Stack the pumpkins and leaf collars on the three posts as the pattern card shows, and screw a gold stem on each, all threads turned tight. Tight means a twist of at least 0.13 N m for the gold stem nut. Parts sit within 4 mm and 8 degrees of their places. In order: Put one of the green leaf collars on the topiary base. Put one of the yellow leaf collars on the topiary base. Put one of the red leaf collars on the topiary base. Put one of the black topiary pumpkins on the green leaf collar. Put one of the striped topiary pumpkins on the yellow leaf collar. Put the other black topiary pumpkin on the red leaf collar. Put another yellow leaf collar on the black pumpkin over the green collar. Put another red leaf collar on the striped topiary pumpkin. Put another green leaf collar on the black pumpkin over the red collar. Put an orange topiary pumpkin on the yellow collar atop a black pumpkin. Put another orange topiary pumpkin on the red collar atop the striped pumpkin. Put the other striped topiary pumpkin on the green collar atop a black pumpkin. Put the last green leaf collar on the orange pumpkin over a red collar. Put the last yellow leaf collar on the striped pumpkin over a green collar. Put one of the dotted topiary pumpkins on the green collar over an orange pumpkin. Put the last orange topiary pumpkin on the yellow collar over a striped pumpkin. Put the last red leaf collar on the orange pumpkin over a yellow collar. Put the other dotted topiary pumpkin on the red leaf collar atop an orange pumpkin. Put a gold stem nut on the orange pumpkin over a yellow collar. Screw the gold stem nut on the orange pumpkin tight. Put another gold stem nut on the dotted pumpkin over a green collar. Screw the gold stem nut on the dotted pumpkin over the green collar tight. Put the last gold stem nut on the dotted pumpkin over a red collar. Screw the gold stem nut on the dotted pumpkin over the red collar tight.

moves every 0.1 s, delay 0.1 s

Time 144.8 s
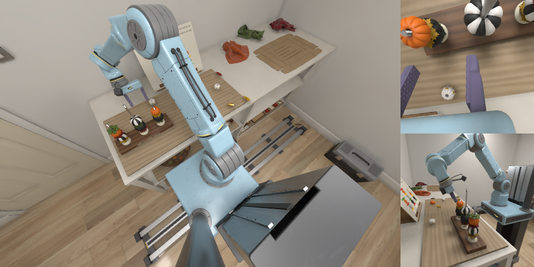C562 R423625355525589462419497441063e474541342

R551505521502486502500
R552506519502486503500
R552507518502487503500
R551507518502487502503
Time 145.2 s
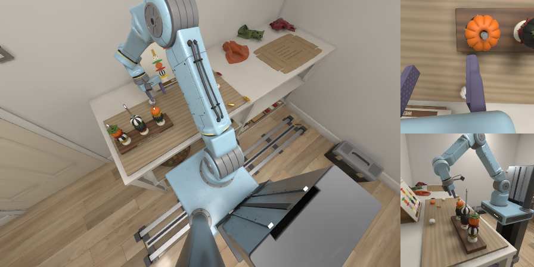C562 R448628366528592472436496423063e489533342

R552507517502487502500
R552507516502487503500
R552508515501487503500e529492500
R553509515501487503500
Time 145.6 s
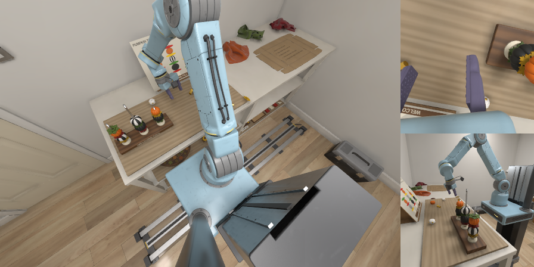C562 R470632373529594480453496412066e501529342

R552509515501488503500
R551508514501488503500
R552509514501488503500
R552510514501488503500
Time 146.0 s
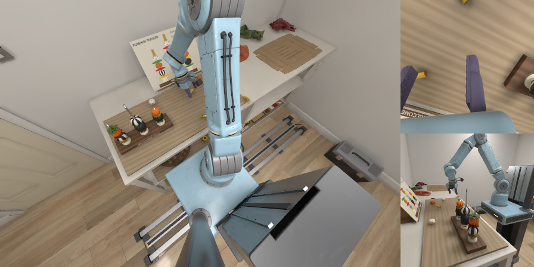C562 R493636380528595486470495405066e512527342

R553510513500487503500
R552510513500487503500
R552510513500488503500
R552510512500489503500
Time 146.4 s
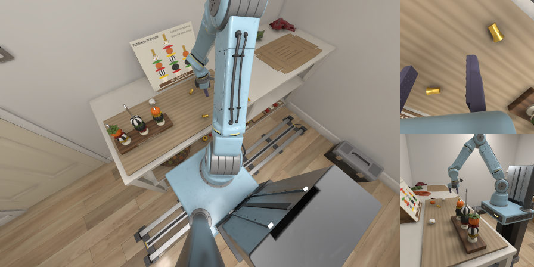C562 R513640385526596491487494401066e521527343

R552511512500488503500
R551511512500488503500
R552511512500488503500e536509504
R553511512500488503500
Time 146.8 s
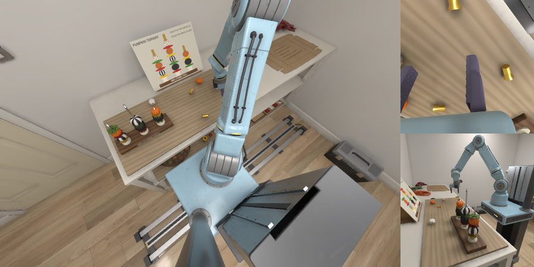C562 R538645391522597495508493401066e538531346

R553511511499488503500
R551511511499488502500
R552511511499488502500
R552512511499488503500
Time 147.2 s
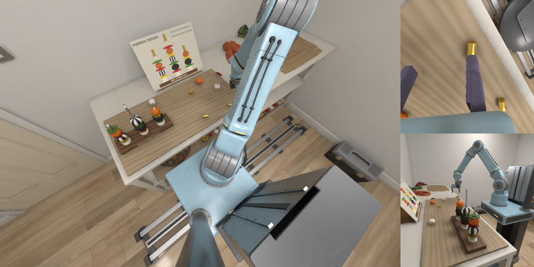C562 R561650396519598497526492404066e554537347

R547513510499490503500
R540514508499491502500
R528515506500493501500
R516515503
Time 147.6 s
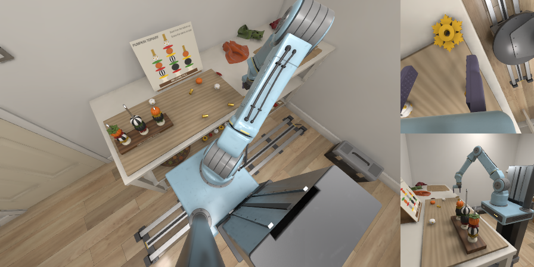C562 R578655400516599497539491408066e565543348

R507509501500499500500
hold
R500500500
hold
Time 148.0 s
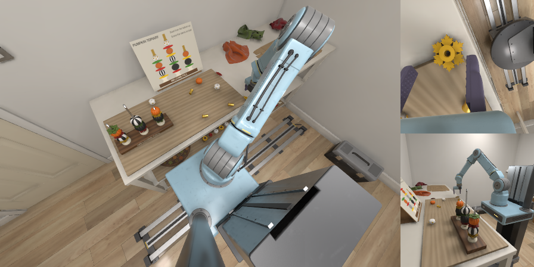C562 R583659401516599498542491410066e568547349

R499501501501499500500
R501502501503494503500
R502503501505489505500
R503504500505487506500
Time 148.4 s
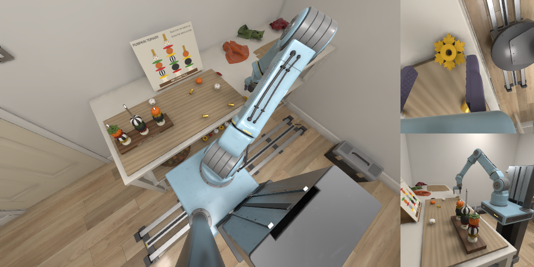C562 R583659401513599501548495412066e569547348

R502504501505486507500
R502504501505486508500
R502505501504487508500
R501509501503491506500
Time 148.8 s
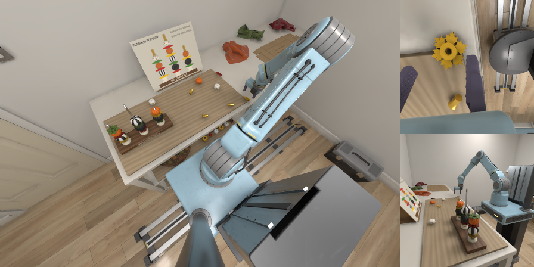C562 R584661402501599510565507424066e579550342

R501513501502495503500
R500516500501497501500
R500517500
R499515501
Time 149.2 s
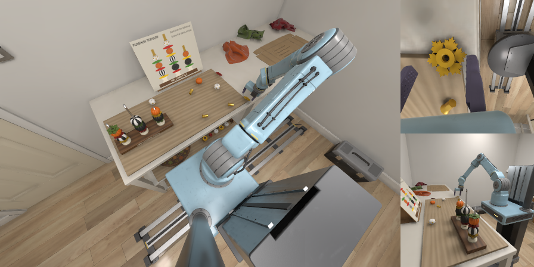C562 R584668402496599512570511430066e586556342

R498510502
R496505503
R496502503
R498501502
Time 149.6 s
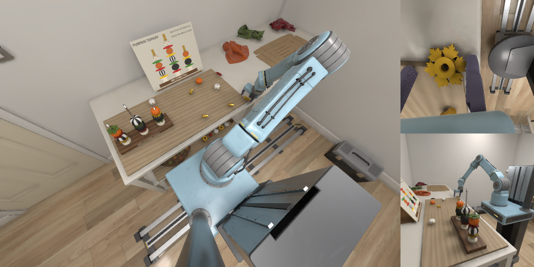C562 R583671403496599512570511430066e585558344

hold
hold
R500500500500500500475
hold
hold
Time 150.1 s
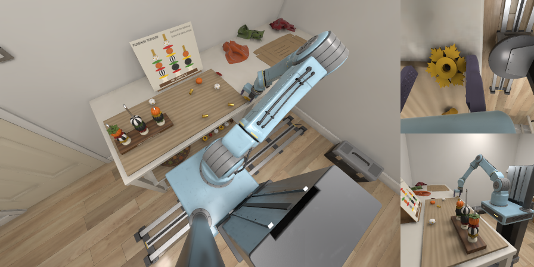C562 R583671403496599512570511430065e585558344

hold
hold
hold
R500500500500500500492
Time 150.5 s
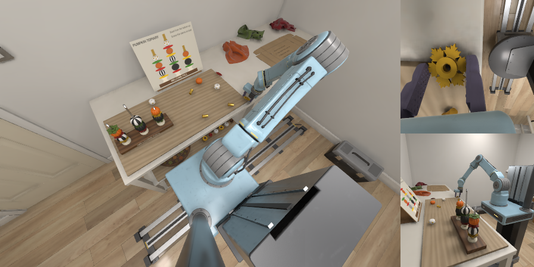C562 R583671403496599512570511430047e585558344

hold
hold
hold
hold
R500490500
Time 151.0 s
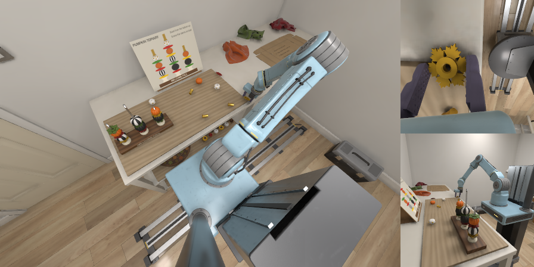C562 R583671403496599512570511430047e585558344

R498480500500501500500
R490471498500502500500
R480466496500504500500
R469467494500506499500
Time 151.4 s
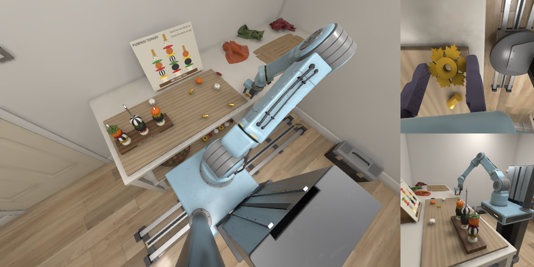C562 R578660402497599513568511427047e581550340

R460471491500508498500
R455476490499509497500
R454477489500509497500
R454479488500509497500
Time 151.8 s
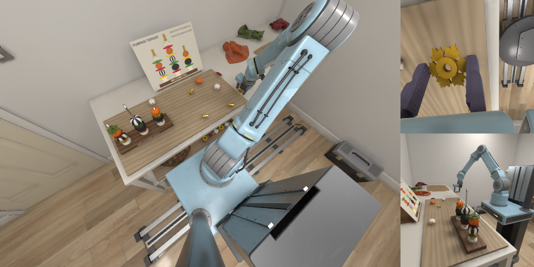C562 R562649399501599512560509420047e568539339

R454480487500510497500
R453480487500510497500e459478491
R454481487501509497500
R454482485501509496500
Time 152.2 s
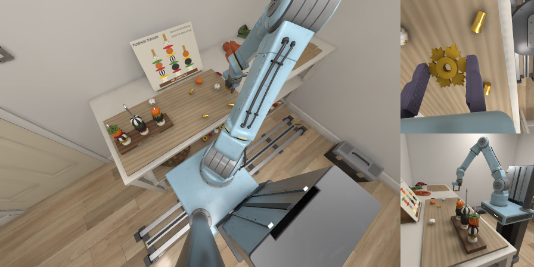C562 R542641393508599513548508413047e549528336

R453483485500509496500
R453483485500509496500
R454483485500509496500
R452484483500509495500
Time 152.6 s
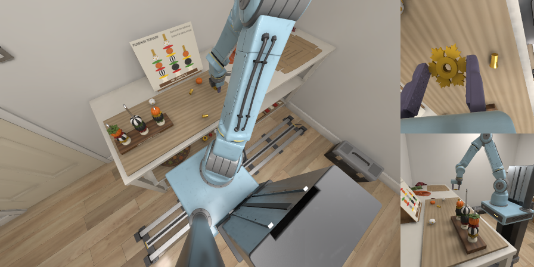C562 R522633386515598513536506407047e532521331

R453485483500509495500
R453484484500509495500
R453484484500509495500
R453486483500509495500
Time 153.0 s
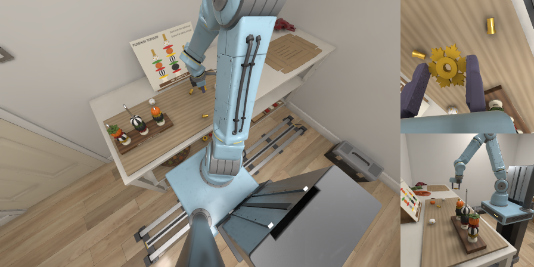C562 R502626379524596511523505403047e520518325

R453486482500509495500
R454486482500509496500e483502503
R454487482499509496500e482504506
R454487482499509495500e479506507
